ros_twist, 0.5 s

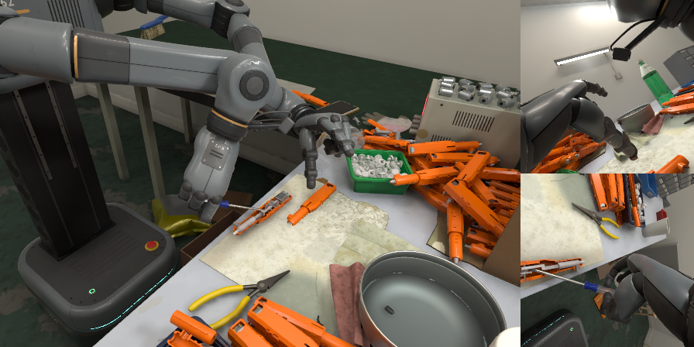R 610 -63 802, -50 4 -87, 40 -88 -27, 0, tips 17 33 107, 25 56 109, 6 45 64, -14 43 56. L 774 103 852, 69 -49 -53, -52 18 -84, 73, tips 33 14 121, 30 -110 121, 6 -40 65, -13 -38 59. Camera 956 -388 1192, -46 67 -57, 82 58 2

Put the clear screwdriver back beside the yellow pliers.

right_twist: {linear: {x: -0.001, y: -0.002, z: 0.001}, angular: {x: 0.00, y: 0.00, z: 0.00}}
right_gripper: {position: 0.000}
right_thumb: {thumb_x: 0.000, thumb_y: 0.000, thumb_z: 0.000}
right_index: {index_x: 0.000, index_y: 0.000, index_z: 0.000}
right_middle: {middle_x: 0.000, middle_y: 0.000, middle_z: 0.000}
right_ring: {ring_x: 0.000, ring_y: 0.000, ring_z: 0.000}
left_twist: {linear: {x: 0.000, y: 0.000, z: 0.000}, angular: {x: 0.00, y: 0.00, z: 0.00}}
left_gripper: {position: 0.073}
left_thumb: {thumb_x: 0.000, thumb_y: 0.000, thumb_z: 0.000}
left_index: {index_x: 0.000, index_y: 0.000, index_z: 0.000}
left_middle: {middle_x: 0.000, middle_y: 0.000, middle_z: 0.000}
left_ring: {ring_x: 0.000, ring_y: 0.000, ring_z: 0.000}
